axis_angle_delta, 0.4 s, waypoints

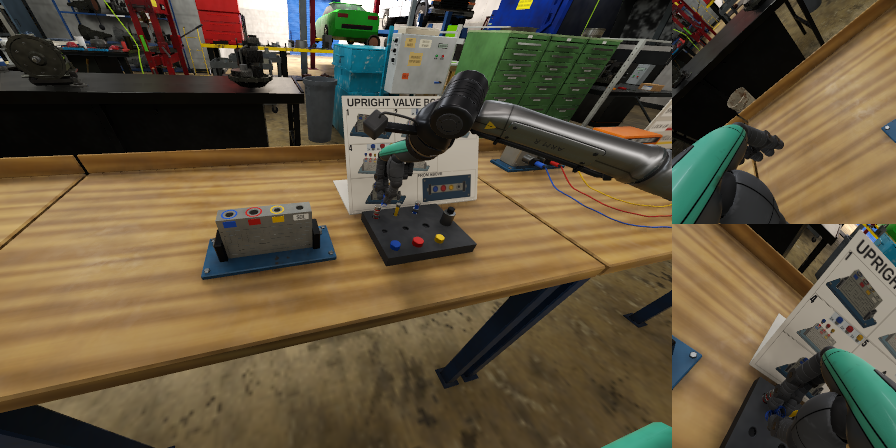R 550 -244 129, 0 -1 -100, 100 -1 0, 4, tips 15 36 124, 24 53 125, 6 56 125, -10 42 56, -22 42 51. L 482 303 299, 0 0 -100, -100 0 0, 96, tips 15 12 123, 21 -106 124, 4 -106 125, -13 -107 122, -28 -104 102. Base. Head -15 28. Camera 178 -24 385, 74 -23 -63, -25 -97 5

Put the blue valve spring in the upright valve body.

right position: 0.7 16.2 3.7; rotation: 0.29 0.94 -0.17 0.1; gripper: 0.0; thumb: 0.1 0.9 -0.3; index: -0.1 -0.6 -0.2; middle: 0.0 -0.5 -0.2; ring: 0.0 0.0 0.0; little: 0.0 0.0 0.0
left position: 0.0 0.0 0.0
base: 0.0 0.0 0.0
